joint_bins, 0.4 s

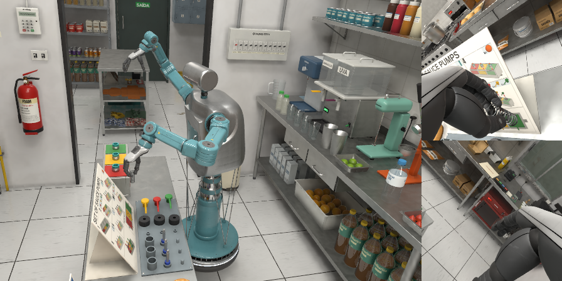R joints 148 70 -81 95 -84 110 -154, 403 -408 487, 0 0 -100, 100 0 0, 96, tips 15 -12 123, 21 106 124, 4 106 125. L joints 98 63 -81 115 57 -89 77, 533 330 197, 0 -1 -100, -89 -45 0, 12, tips 15 -33 124, 24 -62 125, 7 -60 125. Torso joints 264. Base. Camera 731 1739 1039, -34 -84 -42, -94 34 8

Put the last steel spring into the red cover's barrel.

128 127 128 127 128 128 128 255 128 128 128 128 128 128 128 128 128 138 70 124 103 129 109 150 0 128 128 128 128 128 128 128 128 128 127 128 128 128
